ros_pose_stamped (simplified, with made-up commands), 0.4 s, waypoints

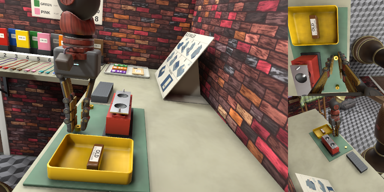R 614 36 38, -1 0 -100, -93 -37 0, 14. Camera 884 -328 286, -27 90 -35, 94 33 12
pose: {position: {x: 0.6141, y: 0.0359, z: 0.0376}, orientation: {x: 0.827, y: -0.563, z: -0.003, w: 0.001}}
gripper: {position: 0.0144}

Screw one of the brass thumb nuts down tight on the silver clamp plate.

pose: {position: {x: 0.6499, y: 0.0504, z: 0.1093}, orientation: {x: 0.927, y: -0.375, z: -0.002, w: -0.003}}
gripper: {position: 0.0069}
